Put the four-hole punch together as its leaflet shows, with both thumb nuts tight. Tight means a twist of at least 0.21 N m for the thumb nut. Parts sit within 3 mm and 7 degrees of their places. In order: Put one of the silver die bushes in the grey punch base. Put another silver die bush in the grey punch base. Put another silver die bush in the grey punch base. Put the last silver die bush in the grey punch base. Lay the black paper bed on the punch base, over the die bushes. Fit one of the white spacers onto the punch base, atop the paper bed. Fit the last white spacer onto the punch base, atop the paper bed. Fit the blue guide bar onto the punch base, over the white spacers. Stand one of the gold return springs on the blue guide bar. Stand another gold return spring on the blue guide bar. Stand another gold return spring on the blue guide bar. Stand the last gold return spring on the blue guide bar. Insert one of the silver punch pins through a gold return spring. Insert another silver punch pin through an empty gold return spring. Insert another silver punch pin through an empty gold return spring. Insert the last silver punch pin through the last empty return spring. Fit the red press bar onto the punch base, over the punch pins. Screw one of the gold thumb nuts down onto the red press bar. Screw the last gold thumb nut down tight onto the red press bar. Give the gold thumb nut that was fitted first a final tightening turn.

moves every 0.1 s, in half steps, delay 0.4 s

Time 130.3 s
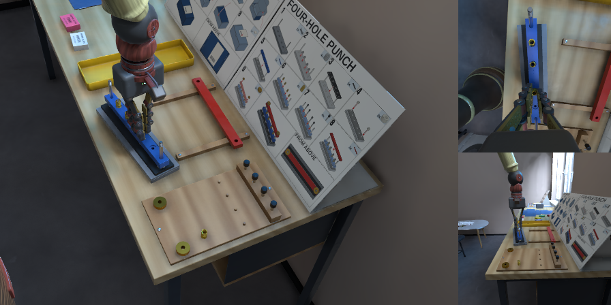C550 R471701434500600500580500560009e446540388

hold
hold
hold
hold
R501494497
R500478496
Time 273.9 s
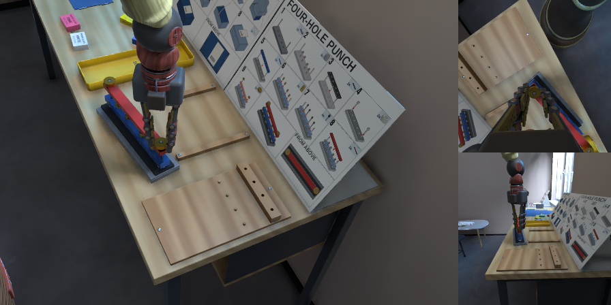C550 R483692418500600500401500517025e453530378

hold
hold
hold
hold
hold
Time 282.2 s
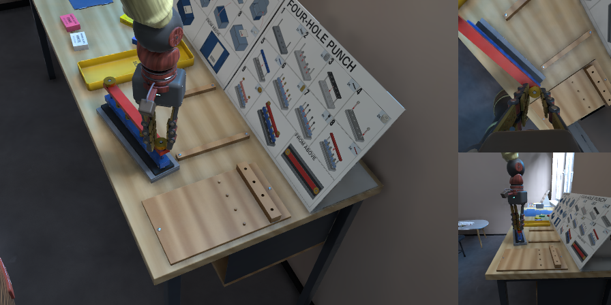C550 R483692418500600499598500479025e453530377

hold
hold
hold
R502496499500502500515
R502496499500502500512
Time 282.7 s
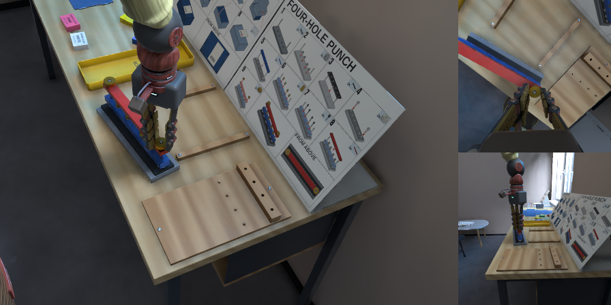C550 R483692418500600500594500466025e453530377

hold
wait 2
R500498496
R497494495
R496478498500494500500
R494460501500486500500
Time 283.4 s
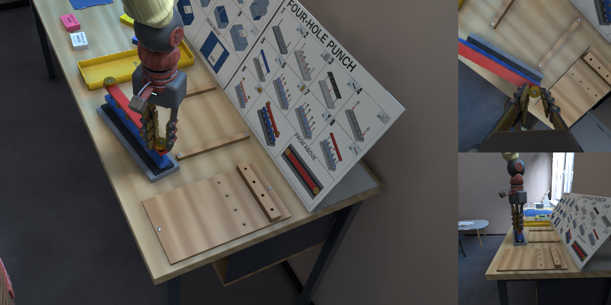C550 R483692418499600500594500465032e453530377

R482452521500468500500
R467456542500448500500
R456466561500434500500
R448478568500430500500
R444488568500428500500
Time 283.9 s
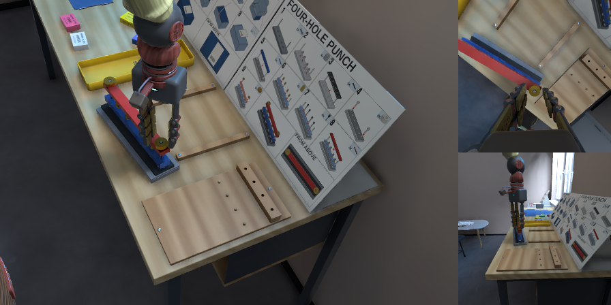C550 R482687419499600499596500472037e451526376

R447492569501428502500
R447494569501428502500
R445496567501428502500
R445496567503430501500
R447500569503430501500
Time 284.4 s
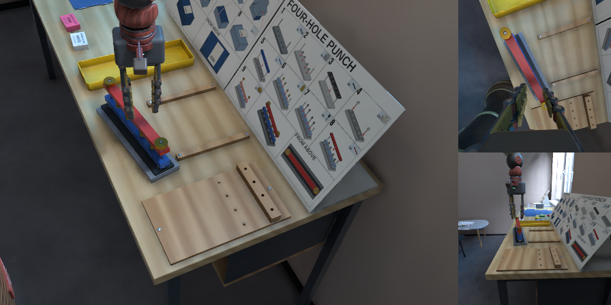C550 R469681436500600499594500534037e440525384

R447504566500432500500
R451506561500436500500
R466514540503454501500
R484520520503474501500
R494516501
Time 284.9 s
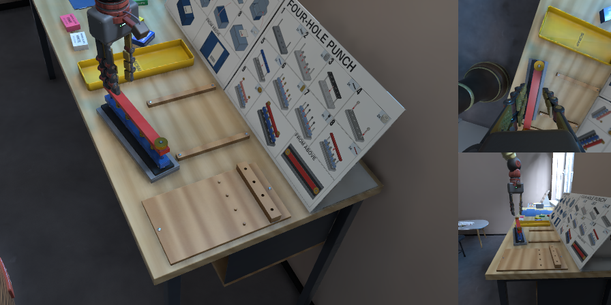C550 R455682455500600499553501585037e431532394

R499502498503498501500
hold
hold
R501498497500500500500
hold
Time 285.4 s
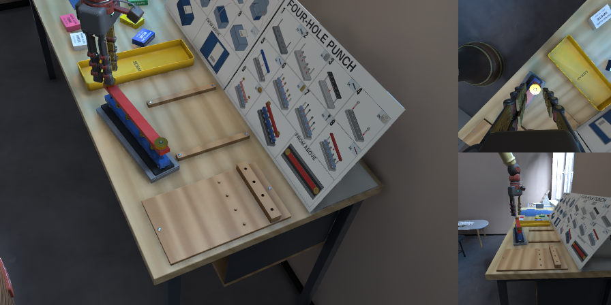C550 R449686464500600499526501597037e428537397

R499496498
hold
hold
R500496496
R500498496
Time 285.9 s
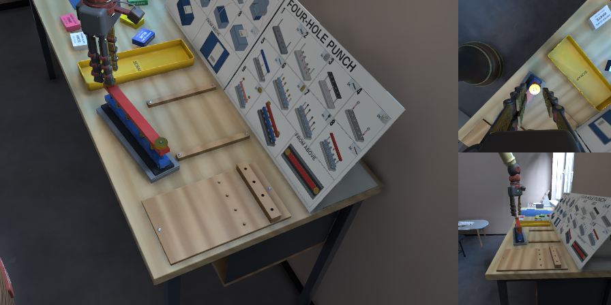C550 R449686464500600499526501597037e429537397

R501508497
R499520498
R499524498
R498520497
hold
R500500496
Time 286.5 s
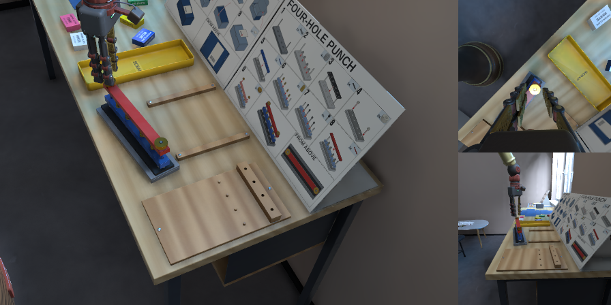C550 R449688463500600499526501597037e429539398

hold
R500496496500500500480
R499496498
hold
hold
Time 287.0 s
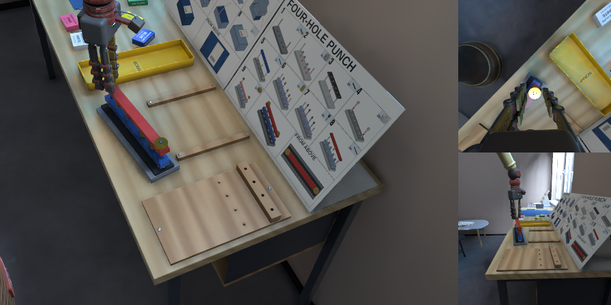C550 R449692464500600499526501597037e429541399

hold
hold
hold
hold
hold
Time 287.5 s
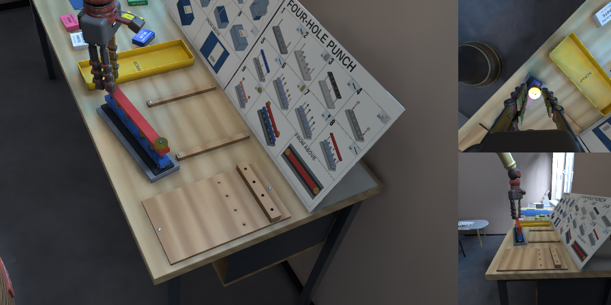C550 R449692464500600499526501597029e429541399

hold
hold
R498496497500500500490
hold
hold
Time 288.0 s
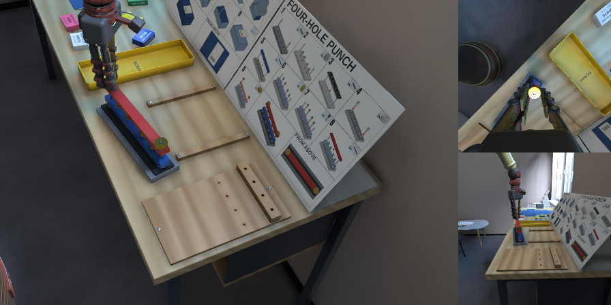C550 R449692464500600499526501597025e429541399

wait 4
R498496497500522500500
R498496497500544500500
R498496497500554500500
R496496498501554502500
R496496498501542502500
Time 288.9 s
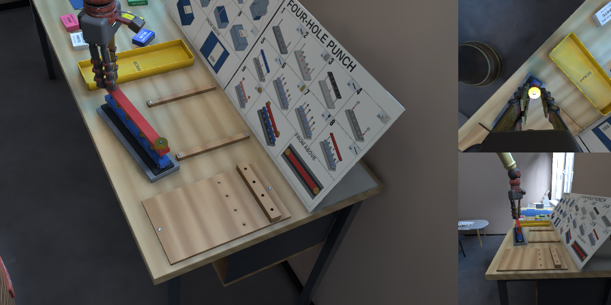C550 R449692464500600499527501596025e429541399

R496496498501528502500
R496496498500522500500
R496496498500520500500
R496496498501520502500
R496496498501520502500
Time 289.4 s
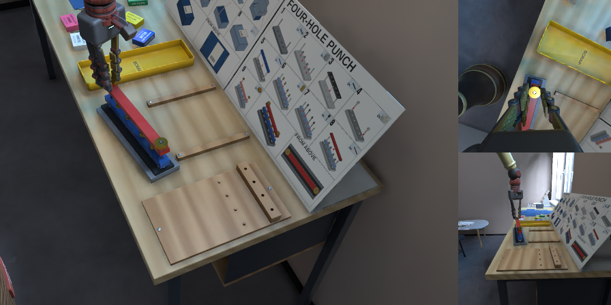C550 R449692463500600499563501577025e429541399

R497496499501520502500
R497496499500520500500
R497496499500522500500
R497496499501522502500
R497496499501520502500
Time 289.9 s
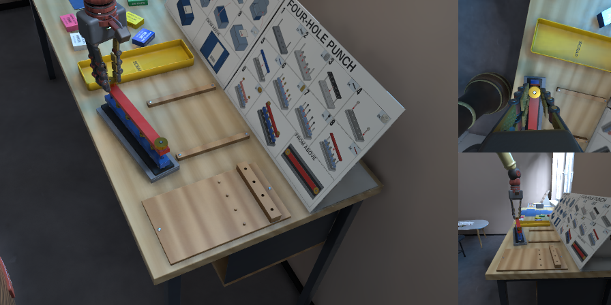C550 R449692463500600499575500566025e429541399

R497496499501522502500
R499496498500500500500
hold
hold
hold
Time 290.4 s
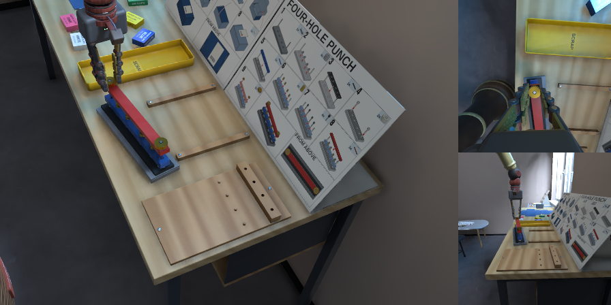C550 R449692463500600499585501552025e429541399

hold
R499496498500502500500
R499496498500518500500
R499496498501538502500
R499496498503548501500
R499496498502550499500
R499496498500550500500
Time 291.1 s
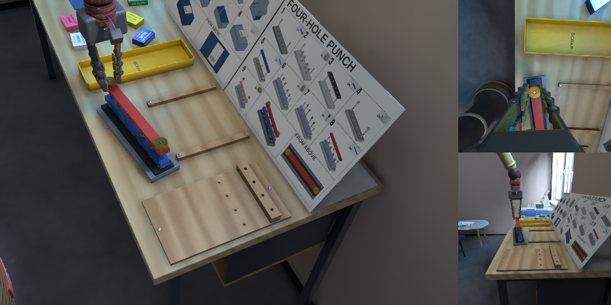C550 R449692463500600499585501552025e429541399

R501496497500546500500
R501496497500530500500
hold
hold
R501496497502502499515
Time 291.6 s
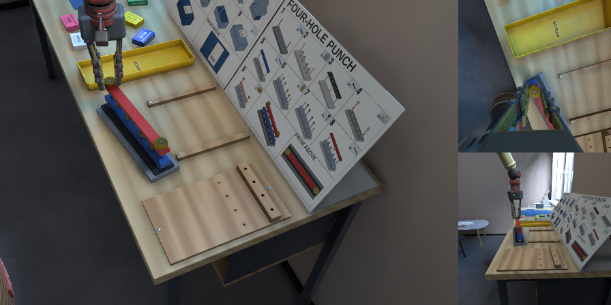C550 R449692463500600499599500513025e429541399

R501496497502502499512
hold
R501496497500502500500
hold
hold
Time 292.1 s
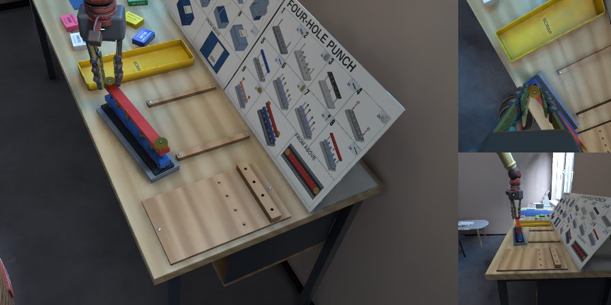C550 R449692463500600499600500505025e429541399

R498492497
R498478497
R498458497
R497434492
R495416484500500500540
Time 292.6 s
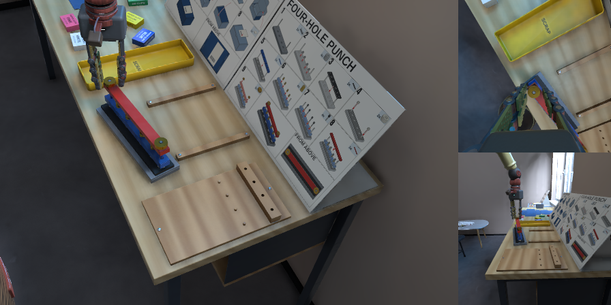C550 R449692463500600499600500504037e429541399

R489410467500500500540
R482416450500500500540
R479424440498500501540
R479434440498500501540
R484450451498500501539
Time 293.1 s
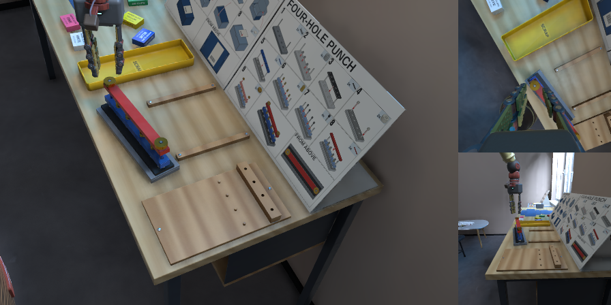C550 R449677461500600500600500504037e427527392

R489466467
R495482484
R499492494
hold
hold
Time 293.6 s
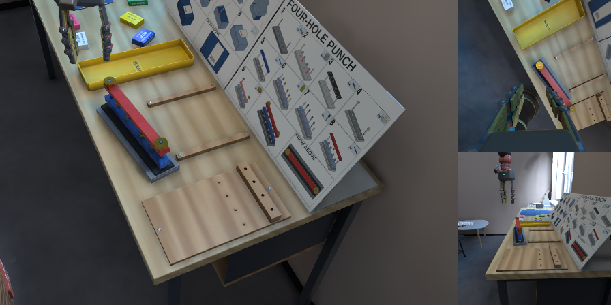C550 R444661448500600500600500504061e424511381

hold
hold
hold
hold
hold
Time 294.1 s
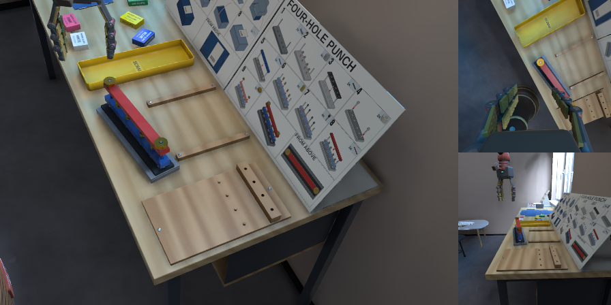C550 R444660447499600499600501504080e423510381

hold
hold
hold
hold
hold
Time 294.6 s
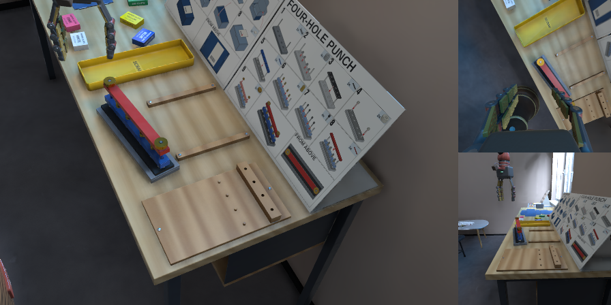C550 R444659447499600499600501504080e423510381

hold
hold
hold
hold
hold
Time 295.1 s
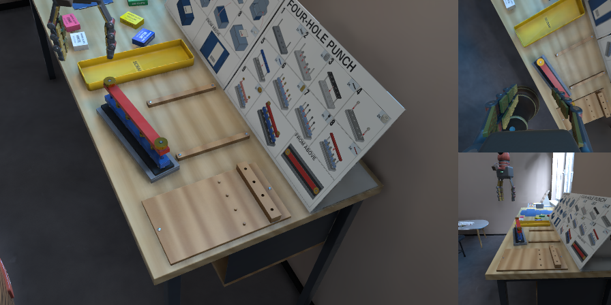C550 R444659447499600499600501504080e423510381

done
